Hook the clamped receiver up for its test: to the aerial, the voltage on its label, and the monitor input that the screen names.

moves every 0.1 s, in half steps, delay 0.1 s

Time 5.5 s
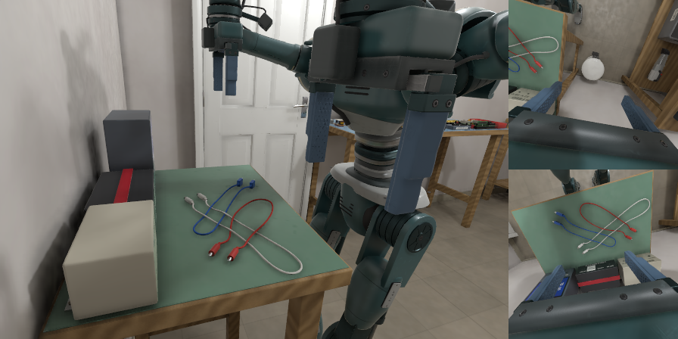C519 R484510409500600500533500405110e478474481 L522520310500600500532500405110e597462308

E454510
E428516
E418518
E431515
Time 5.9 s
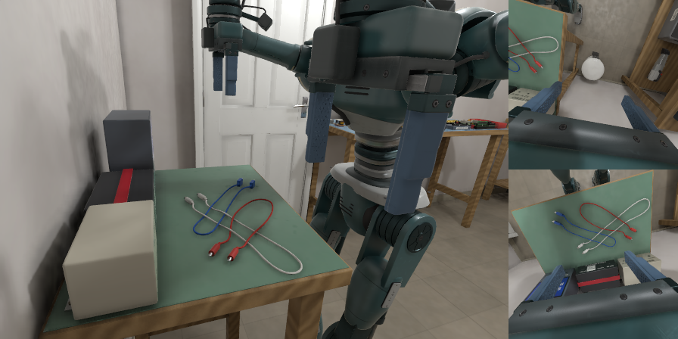C519 R484510409500600500533500405110e478474481 L522520310500600500532500405110e597462308

hold
hold
hold
hold
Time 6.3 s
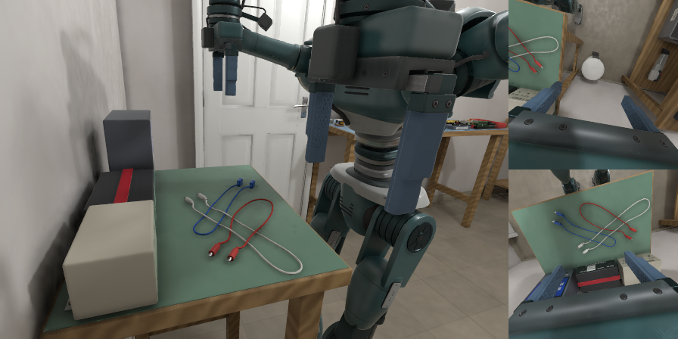C519 R484510409500600500533500405110e478474481 L522520310500600500532500405110e597462308

hold
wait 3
R497504501498504499500
R492510506495510496500
R486520510490518492500
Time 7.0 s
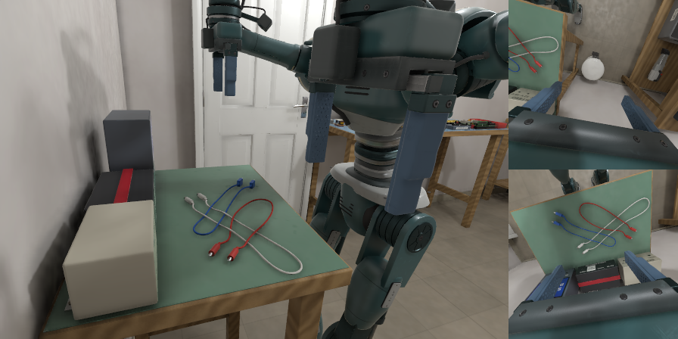C519 R484510409500600499531499405110e478474482 L522520310500600500532500405110e597462308

R482528515487526489500
R476534519484532486500e495528558
R473540524481540483500e499530571
R473546531479548480500
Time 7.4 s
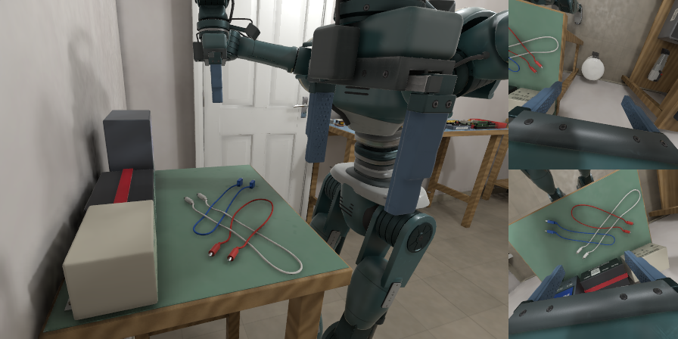C519 R479518413509599486506485401110e476481494 L522520310500600500532500405110e597462308

R473552537478554478500
R471554543477558475500
R470556551477562473500e526542602
R474556557478564471500
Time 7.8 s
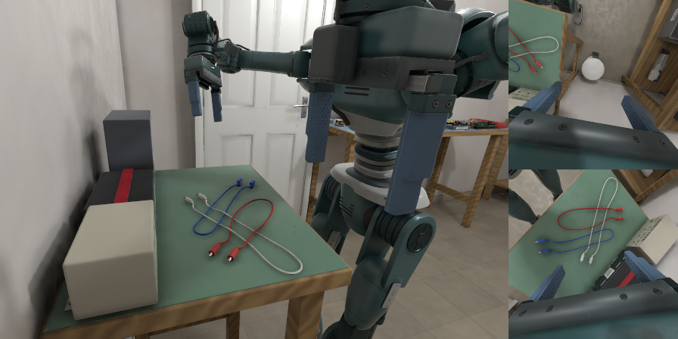C519 R472529422516592464462472412110e480491514 L521520310500600500532500405110e597462308

R477556562480568472500
R480554565481568470500
R485548569483568471500
R489544570484566473500
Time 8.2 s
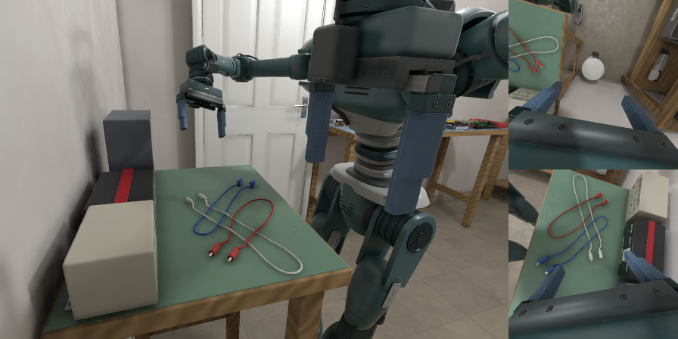C519 R468540435512582444419475447110e492499535 L521520310500600500532500405110e597462308

R493538571484562473500
R495532570485558476500
R496526566488554479500
R498522561489548482500
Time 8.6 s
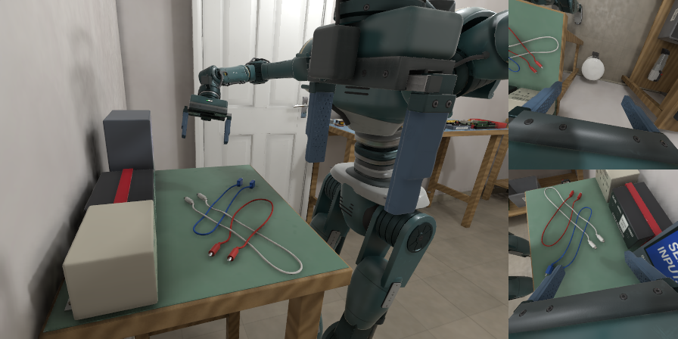C519 R467547450498575433401488489110e507499550 L522520310500600500532500405110e597462308

R501518553491540484500
R504514544492532487500
R503510535495526490500
R502506524496518492500
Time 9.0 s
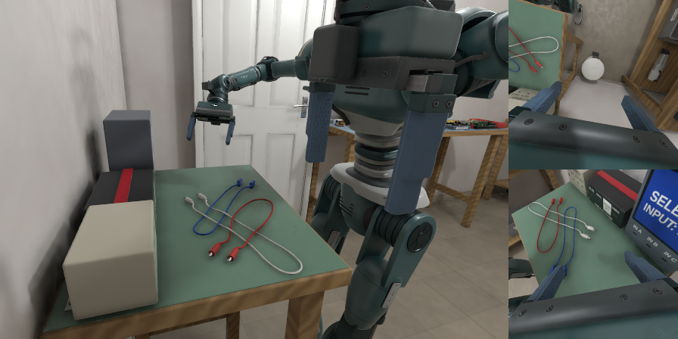C519 R467550460488571431401498515110e518496557 L522520310500600500532500405110e597462308

R500502513499510497500
R501500504
R500500500500500500500
hold
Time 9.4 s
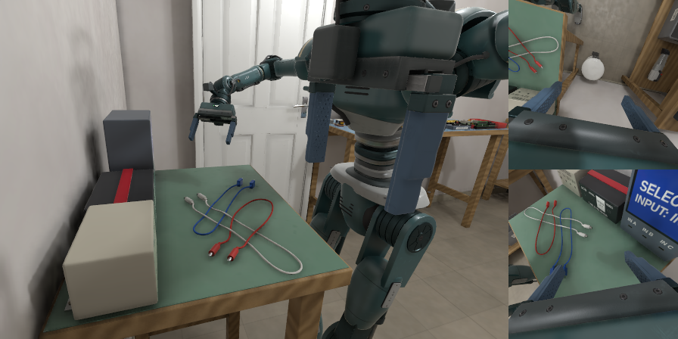C519 R467551461486571431402500520110e519495558 L522520310500600500532500405110e597462308

hold
hold
L501502498
L501504496499496502500
L503508492497492503500
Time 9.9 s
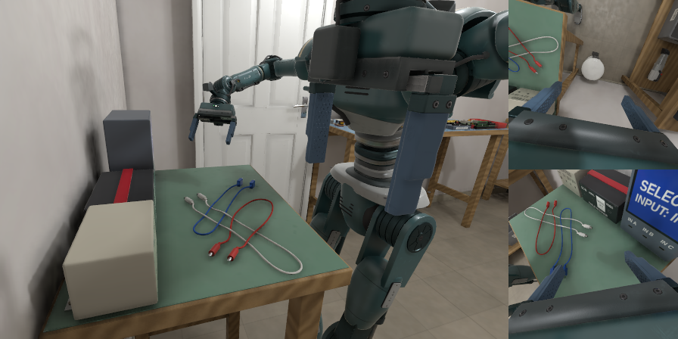C519 R467551461486571431402500520110e519495558 L522520310500600500532500405110e597462308

L506510489496490505500
L507514486496486507500
L508520484495482509500
L506524481495480509500
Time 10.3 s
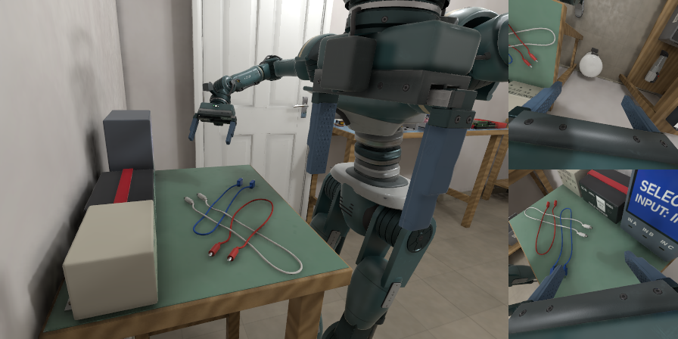C519 R467551461486571431402500519110e519495558 L523523307495600496542498409110e602467307

L504528482496478511500
L501530485497476516500
L497532490495474520500
L491534495497472520500e521558494
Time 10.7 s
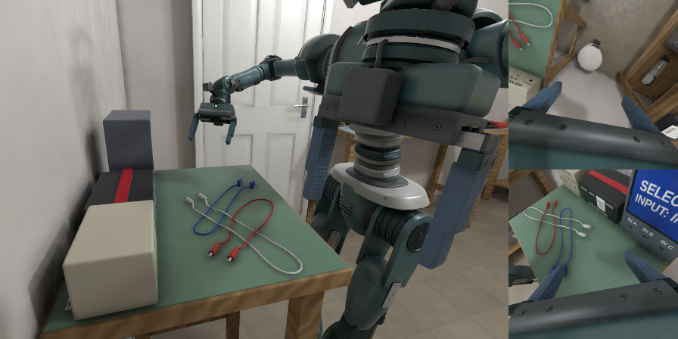C519 R467551461486571431402500519110e519495558 L524529304487599492556500417110e606474306

L480536502499472523500e518558496
L469534511499474529500e511570498
L456530519498476535500e509580499
L440522526499480540500e496584501
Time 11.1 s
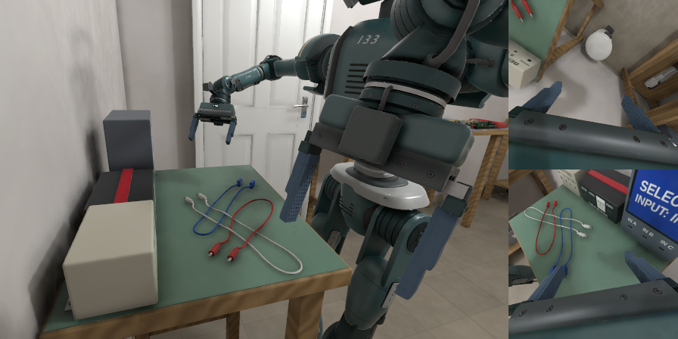C519 R467551461486571431402500519110e519495558 L518537305468594485571513431110e610491305

L426508530497488546500e490580503
L411490531493498551500e484576505
L408476528486506552500e477566507
L405458525477516554500e472556507
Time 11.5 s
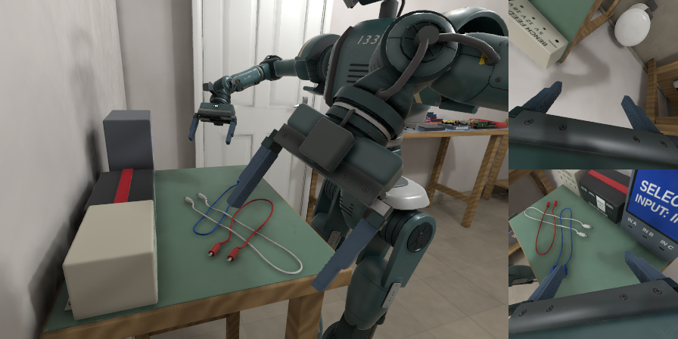C519 R467550461486571431402500519110e519495558 L501537310439577480565534432110e607508306

L407444525467524552500e473544505
L413434525457528551500e473536505
L422426530449532550500e475530506
L430424539443534548500e475530506
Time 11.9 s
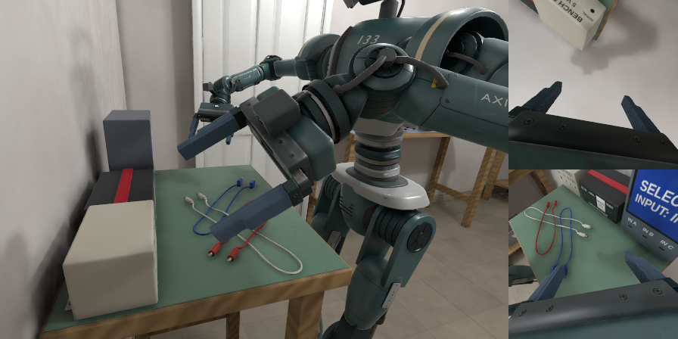C519 R467550461486571431402500519110e519495558 L483524316412543478537530412110e601516307

L438424551436536546500e471526505
L448426565432536544500e468524506
L458430581430536544500e466522507
L466438598428536543500e459522509
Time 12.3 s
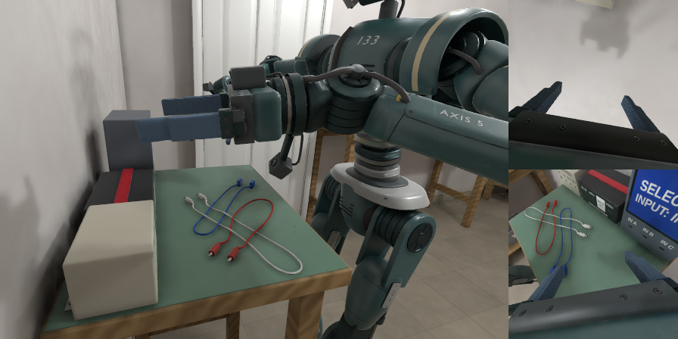C519 R467550461486571431402500519110e519495558 L470509329400505493507490401110e594521308

L474448614427536541500e455520508
L484458628425536540500e452518509
L494470635423536539500e452514509
L505486641423536541500e452512511
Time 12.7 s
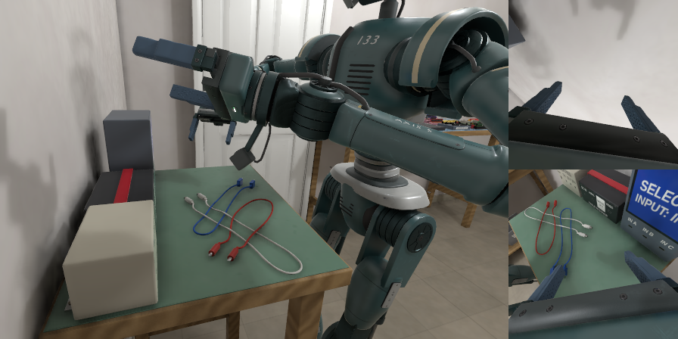C519 R467550461486571431402500519110e519495558 L466500355405481525491439421110e583525310

L513504642423536539500e450508510
L519520642421536539500
L526534636421534539500
L529548626422534537500e451498513
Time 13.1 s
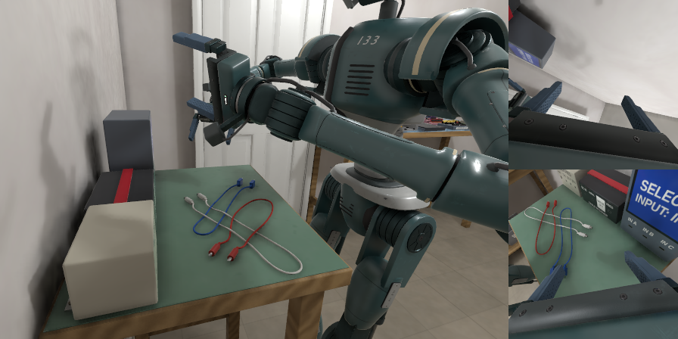C519 R467551461486571431402500519110e519495558 L469504385422482560498405470110e573526312

L530560612424534535500e453496514
L528572596425532534500e453494514
L528578584424530535500e454490512
L524582567427528534500e456488512
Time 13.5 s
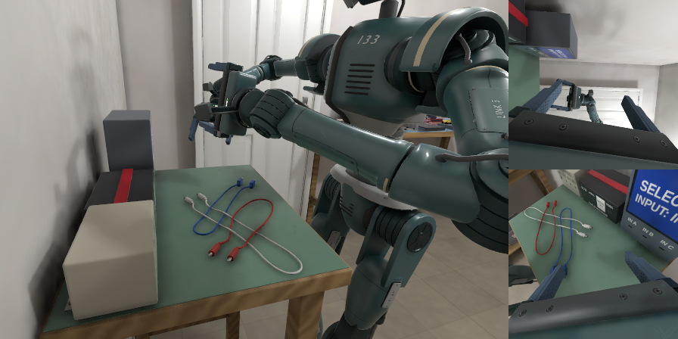C519 R467551461486571431402500519110e519495558 L475519407442506581521405522110e563525315

L519582551432526532500e459486514
L514580539435524531500e462486512
L511578525437522529500
L504574512440520528500
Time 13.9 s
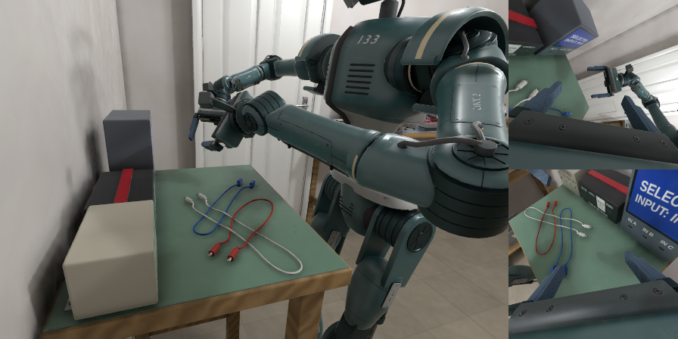C519 R467551461486571431402500519110e519495558 L478536416453535581547432557110e554522318

L499566504443520525500
L496558499448518522500
L494548494452514522500
L491542489459512520500
